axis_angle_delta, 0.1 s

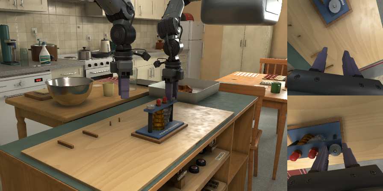R 283 -85 146, 0 0 -100, 1 -100 0, 37. L 342 169 199, 0 0 -100, -75 66 0, 40. Base. Camera -235 882 425, 55 -80 -25, -82 -57 1

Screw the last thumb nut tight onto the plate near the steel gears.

right position: 0.0 0.0 0.0; rotation: 0.00 0.00 1.00 26.9
left position: -0.1 0.0 0.0
base: 0.0 0.0 0.0
